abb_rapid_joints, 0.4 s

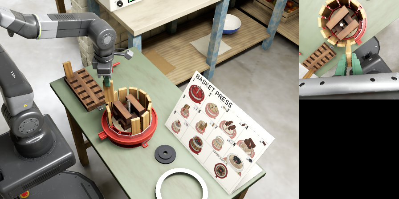R joints 0 6 103 1 70 35, 380 -62 321, 0 1 -100, -58 -81 -1, 11. Torso joints 480. Base. Camera -5 -865 1210, 39 54 -75, 82 -58 1
MoveAbsJ [-0.1,6.2,103.4,0.8,70.1,35.3], vmax, fine, tool0;
g_MoveTo 10.9;
Set_torso [480.2];
Set_base [0.0,0.0,0.0];

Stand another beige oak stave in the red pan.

MoveAbsJ [15.6,11.9,102.7,0.4,65.4,28.8], vmax, fine, tool0;
g_MoveTo 0.0;
Set_base [-0.1,0.0,0.0];
